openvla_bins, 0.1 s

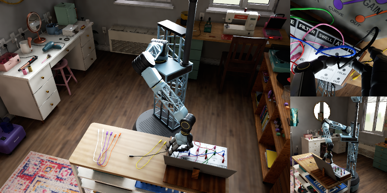R 253 381 1620, -6 80 60, -99 4 -16, 6, tips 0 -17 157, 30 95 176, 0 12 159, -30 95 176. Base. Camera 1410, 0 -77 -63

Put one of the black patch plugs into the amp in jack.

128 130 130 128 128 128 0 128 129 127 128 128 128 128 127 127 128 128 128 128 128 128
